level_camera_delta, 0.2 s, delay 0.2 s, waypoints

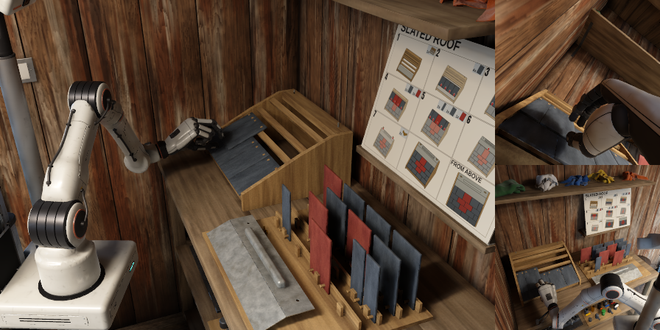R -150 811 1780, 83 45 33, 42 -89 16, 20, tips 21 45 176, 34 87 178, 9 87 178, -14 58 89, -31 56 80. Base. Camera 928, -2 46 89, 100 4 0

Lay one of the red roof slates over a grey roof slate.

R526487461498498510498t500502500i500500499m500500500r500500501l500500502 B500500500
